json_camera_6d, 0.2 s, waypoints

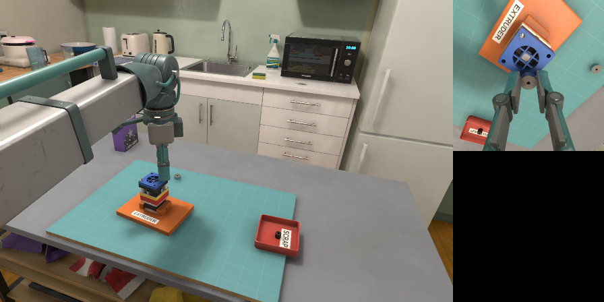R -146 47 647, -4 88 47, -26 -46 85, 19. Camera 1271, 4 -88 -47
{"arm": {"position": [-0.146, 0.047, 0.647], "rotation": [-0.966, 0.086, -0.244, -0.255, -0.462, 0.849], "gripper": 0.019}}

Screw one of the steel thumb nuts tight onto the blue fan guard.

{"arm": {"position": [-0.146, 0.047, 0.647], "rotation": [-0.920, -0.215, 0.328, 0.390, -0.416, 0.821], "gripper": 0.013}}
